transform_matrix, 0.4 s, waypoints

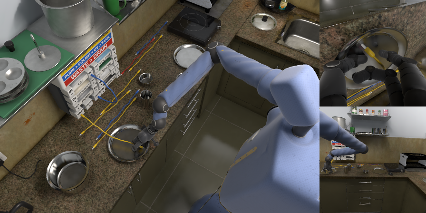R 692 41 25, 37 33 -87, 21 88 42, 2, tips 0 -25 166, 15 25 176, -15 -26 119. Base. Camera 200 567 1502, 30 -47 -83, -84 -54 0
matrix: -0.907 0.209 0.366 0.692 0.337 0.882 0.330 0.041 -0.254 0.423 -0.870 0.025; gripper: 0.002; thumb: 0.000 -0.025 0.166; index: 0.015 0.025 0.176; middle: -0.015 -0.026 0.119
base: 0.000 0.000 0.000

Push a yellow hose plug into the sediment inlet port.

matrix: -0.906 0.209 0.367 0.692 0.338 0.881 0.333 0.040 -0.254 0.425 -0.869 0.024; gripper: 0.007; thumb: 0.000 -0.022 0.164; index: 0.015 0.040 0.178
